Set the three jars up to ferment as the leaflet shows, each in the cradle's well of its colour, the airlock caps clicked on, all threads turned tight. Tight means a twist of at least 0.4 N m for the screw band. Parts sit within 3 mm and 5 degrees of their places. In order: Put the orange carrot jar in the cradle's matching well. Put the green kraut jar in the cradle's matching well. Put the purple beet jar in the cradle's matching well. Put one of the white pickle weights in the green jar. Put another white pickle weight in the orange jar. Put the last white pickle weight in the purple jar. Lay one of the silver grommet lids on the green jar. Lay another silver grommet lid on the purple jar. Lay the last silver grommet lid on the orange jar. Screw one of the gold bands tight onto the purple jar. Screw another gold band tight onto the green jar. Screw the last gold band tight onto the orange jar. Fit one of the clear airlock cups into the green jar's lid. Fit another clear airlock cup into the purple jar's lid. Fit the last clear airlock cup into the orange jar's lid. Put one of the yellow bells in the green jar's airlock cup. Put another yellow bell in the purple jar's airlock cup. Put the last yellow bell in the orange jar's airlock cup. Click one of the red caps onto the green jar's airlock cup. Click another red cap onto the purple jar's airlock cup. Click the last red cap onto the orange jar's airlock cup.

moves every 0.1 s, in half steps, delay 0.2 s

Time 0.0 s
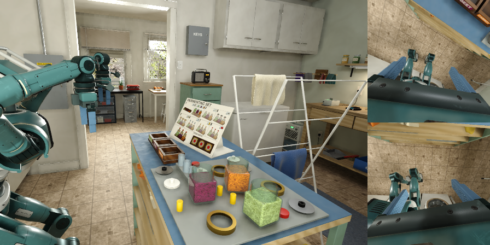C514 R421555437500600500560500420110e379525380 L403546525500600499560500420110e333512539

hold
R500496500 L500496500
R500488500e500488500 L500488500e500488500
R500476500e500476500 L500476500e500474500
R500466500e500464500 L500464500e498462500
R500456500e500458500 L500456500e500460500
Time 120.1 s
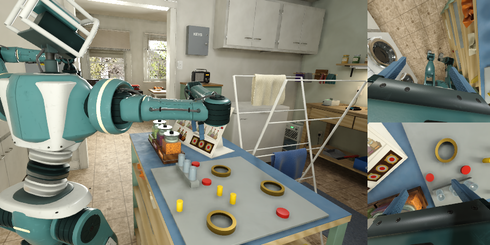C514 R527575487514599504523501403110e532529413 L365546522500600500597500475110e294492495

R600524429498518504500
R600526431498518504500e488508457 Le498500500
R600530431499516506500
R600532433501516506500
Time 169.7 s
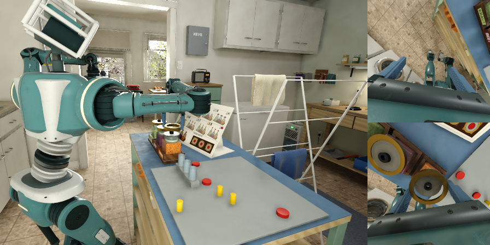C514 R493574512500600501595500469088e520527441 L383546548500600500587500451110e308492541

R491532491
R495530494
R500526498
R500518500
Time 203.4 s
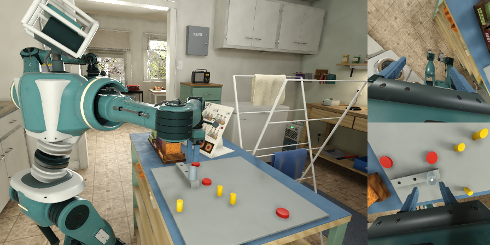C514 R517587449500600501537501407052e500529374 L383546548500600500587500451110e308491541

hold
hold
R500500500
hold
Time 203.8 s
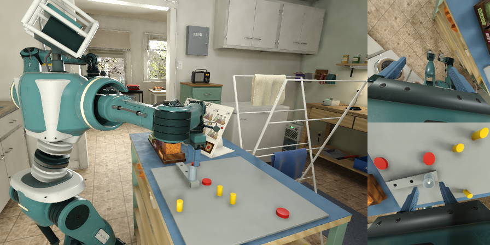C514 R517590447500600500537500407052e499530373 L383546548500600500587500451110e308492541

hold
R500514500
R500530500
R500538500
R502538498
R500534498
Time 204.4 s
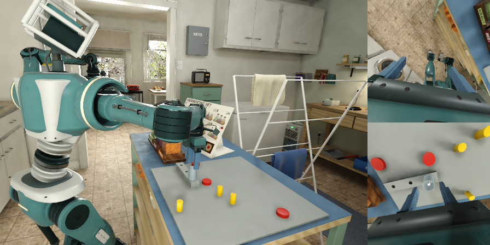C514 R517594447500600500537500407052e500529373 L383546548500600500587500451110e308492541

R500528500
R500522500500500498500
R500516500
R500508500
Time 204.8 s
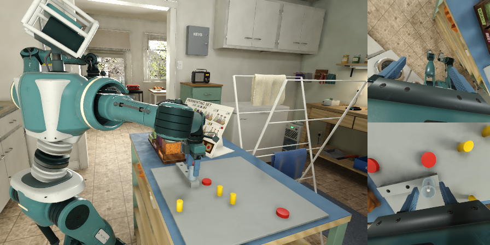C514 R517601447500600500537500407052e501529375 L383546548500600500587500451110e308492541

hold
hold
R500500500500500500460
R500500500500500500460
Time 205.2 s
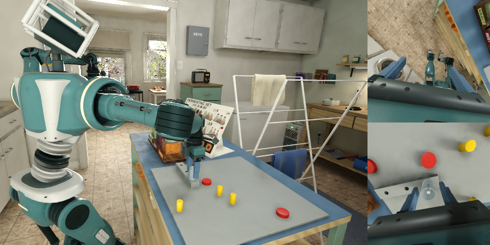C514 R517602447500600500537500407052e501529375 L383546548500600500587500451110e308492541

R500500500500500500460
R500500500500500500463
hold
hold
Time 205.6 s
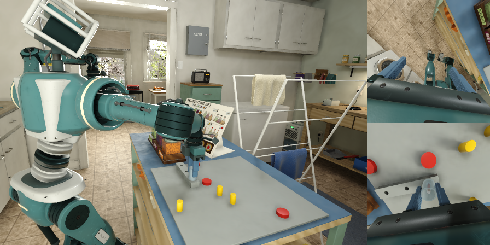C514 R517602447500600500537500407033e501529375 L383546548500600500587500451110e308492541

R500496500
R500480500
R498462502
R495454512
R490454527
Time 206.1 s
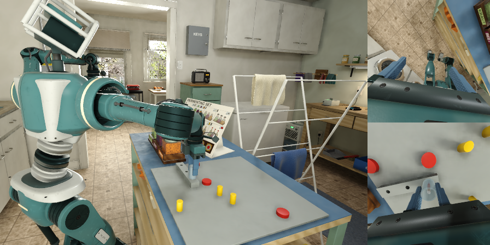C514 R517599447500600500537500407033e501529375 L383546548500600500587500451110e308492541

R486446545
R480436562500500502500
R471426581
R467422595
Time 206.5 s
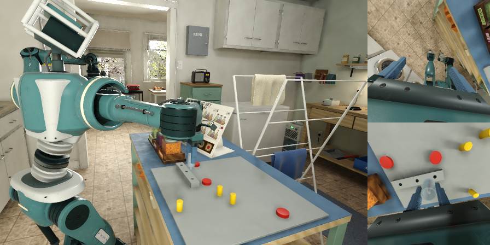C514 R515588454500600500537500407033e503529377 L383546548500600500587500451110e308492541

R463424606
R462430610
R460440614e540478631 Le500500500
R458448616
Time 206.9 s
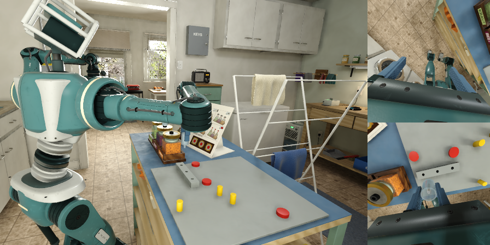C514 R507572474500600500537500407033e515529396 L383546548500600500587500451110e308491541

R460458614
R462472608
R468488591
R474500571
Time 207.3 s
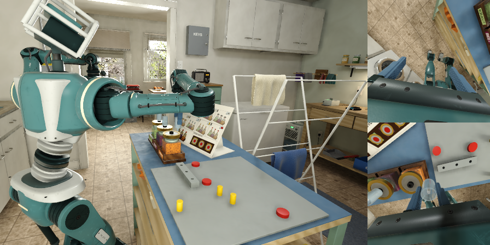C514 R497561501500600500537500407033e521524431 L383546548500600500587500451110e308491541

R486514543
R494520521
R499516506
hold
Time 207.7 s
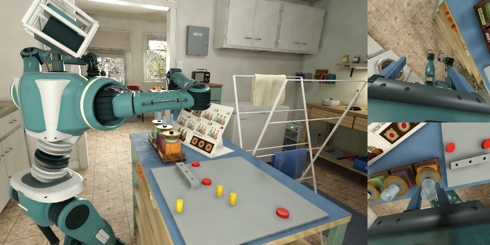C514 R494563511500600500537500407033e520524441 L383546548500600500587500451110e308491541

R500500500
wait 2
R498502500
R496504498
R492508497
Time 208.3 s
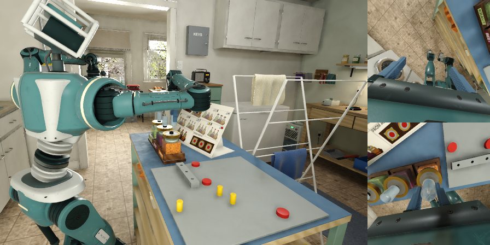C514 R493564512500600501537501407033e520524441 L383546548500600500587500451110e308491541

R492508497
R492508497
R494510499
R498512498
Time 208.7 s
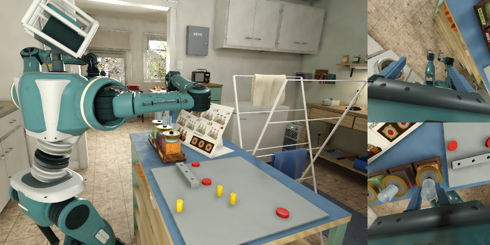C514 R492565511500600501537501407033e520525441 L383546548500600500587500451110e308491541

R498512500
R498510500
R498510500
R500512500
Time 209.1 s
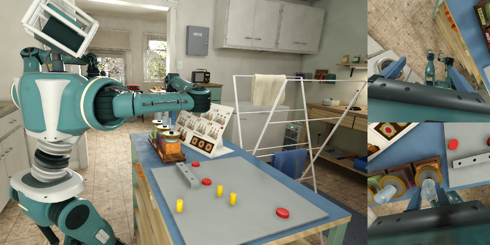C514 R491568511500600501537501407033e520526441 L383546548500600500587500451110e308491541

R500512500
R500512500
R500512500
R500512500
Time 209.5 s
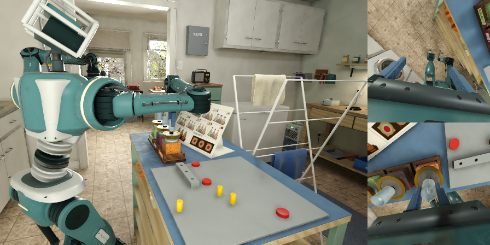C514 R491570511500600501537501407033e520526441 L383546548500600500587500451110e308491541

R500512500
R500510500
hold
R500506500
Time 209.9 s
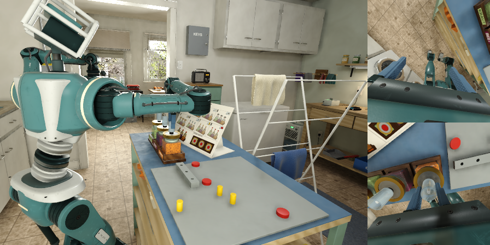C514 R491572511500600501537501407033e520528441 L383546548500600500587500451110e308491541

hold
R500500500
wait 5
R500500500500500500517
hold
hold
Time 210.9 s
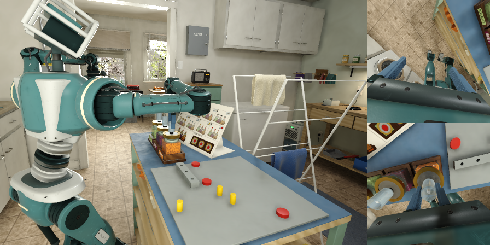C514 R491572511500600501537501407033e520528441 L383546548500600500587500451110e308491541

hold
R500496500
R500474500
R502452498
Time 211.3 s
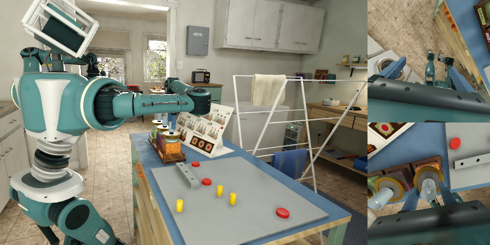C514 R491572511500600501537501407050e520527441 L383546548500600500587500451110e308491541

R507444491500504500500
R518448480500512498500
R536464459500526498500
R552484435500538496500
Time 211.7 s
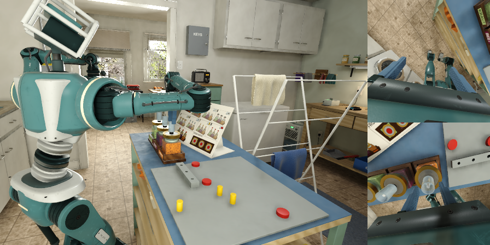C514 R492564510500600501536501407050e520525441 L383546548500600500587500451110e308491541

R562504412500552496500
R563518398499562494500
R557530394499566494500
R546534393497566494500
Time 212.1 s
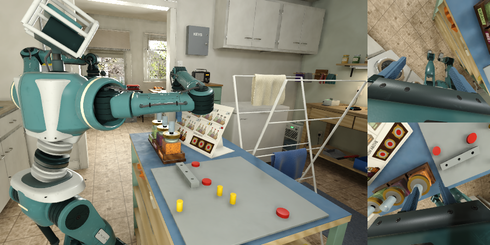C514 R504561495503600501504500400050e521526420 L383546548500600500587500451110e308492541

R537536394495568494500
R529538397495568494500
R523540398495568494500
R517540398496566496500
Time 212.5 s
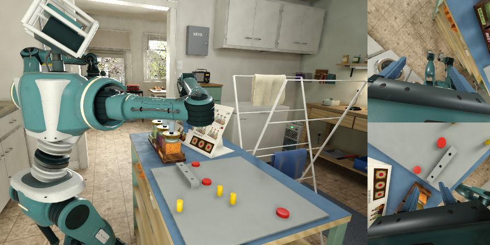C514 R513567475507600498461500408050e517528403 L383546548500600500587500451110e308492541

R509540397494566497500
R500542396494568497500e442508419 Le498500500
R493544396494568497500e435510422
R486544395494568499500e429502424
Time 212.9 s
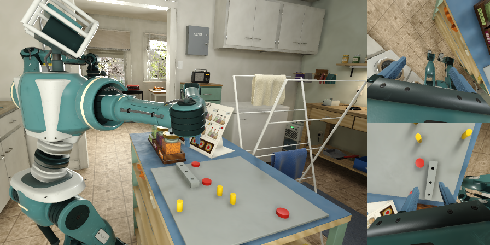C514 R517575453507599491422500438050e507529383 L383546548500600500587500451110e308492541

R480546389492566499500e421496427
R472548390492566499500e414494434
R464546397494560501500e408496438
R463542405494554501500e411494450
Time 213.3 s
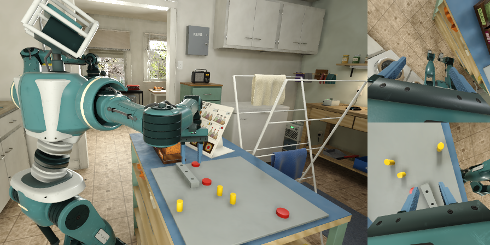C514 R514586428502599484401500489050e487530363 L383546548500600500587500451110e308492541

R465536423496542500500e422492463
R469530443496530500500e439494473
R479526466498518500500
R491524485498508500500
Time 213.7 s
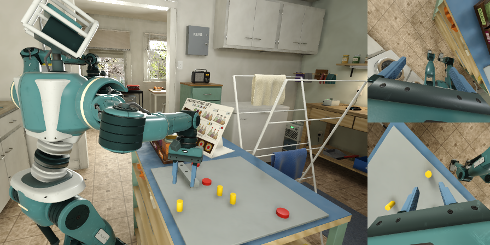C514 R506595409495598481403500525050e470529354 L383546548500600500587500451110e308491541

R497514494
hold
R500500500
hold
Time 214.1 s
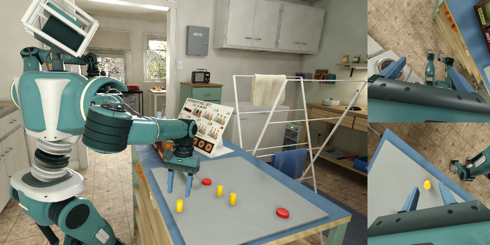C514 R504599406494598480405500531050e468528354 L383546548500600500587500451110e308491541

hold
R504512500500500500492
R506524499
R506526499
R504522500
